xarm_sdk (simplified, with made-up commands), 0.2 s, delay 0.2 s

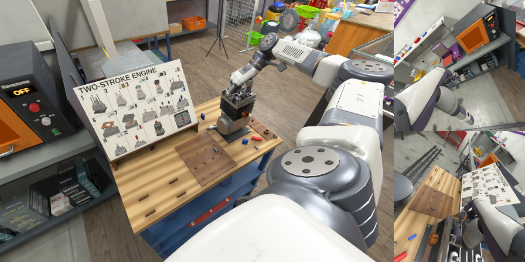R 425 -602 236, 1 2 -100, 44 90 2, 13, tips 17 26 107, 18 66 108, 7 44 68, -10 42 59, -22 41 54. L 394 467 515, 0 0 -100, -100 0 0, 96, tips 15 12 123, 21 -106 124, 4 -106 125, -13 -107 122, -28 -104 102. Base. Head -44 47. Camera 107 -55 685, 49 -48 -73, -70 -72 0
right.set_servo_cartesian([425.4, -601.6, 236.5, 178.7, 0.0, 153.6])
right.set_gripper_position(119)
right.move_thumb(17.3, 26.4, 107.3)
right.move_index(18.3, 66.2, 108.3)
right.move_middle(6.6, 43.6, 67.5)
right.move_ring(-9.6, 41.6, 59.3)
right.move_little(-21.9, 41.2, 53.9)
left.set_servo_cartesian([394.3, 467.2, 514.7, -180.0, 0.0, -90.1])
left.set_gripper_position(850)
left.move_thumb(15.0, 12.0, 123.1)
left.move_index(21.1, -105.6, 124.2)
left.move_middle(4.0, -106.2, 125.3)
left.move_ring(-12.6, -106.9, 121.5)
left.move_little(-28.2, -104.4, 102.2)
base.move(0.0, 0.0, 0.0)
head.move(-44.1, 46.9)

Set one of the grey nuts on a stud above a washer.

right.set_servo_cartesian([425.4, -601.7, 244.6, 178.7, 0.0, 153.6])
right.set_gripper_position(114)
right.move_thumb(17.2, 27.0, 106.8)
right.move_index(18.3, 66.9, 108.3)
right.move_middle(6.6, 43.8, 72.9)
right.move_ring(-9.6, 39.1, 63.4)
right.move_little(-21.3, 39.6, 58.5)
